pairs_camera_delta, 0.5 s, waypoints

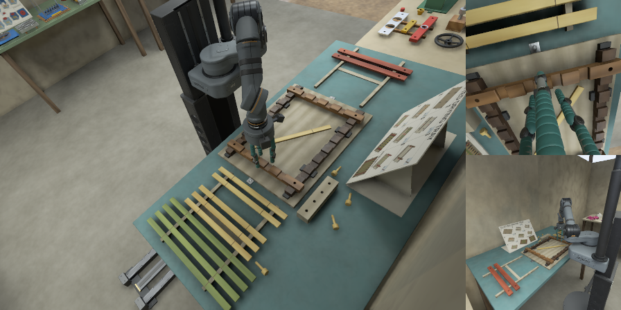R 115 14 1018, 18 60 78, -95 -9 29, 52. Base. Camera 869, -18 -60 -78

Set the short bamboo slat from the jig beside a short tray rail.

position x=+22 y=-37 z=-2 rotation rx=-1.9 ry=-7.1 rz=-9.5 grip=-9 | base forward=+0 left=+0 turn_left=+0.0
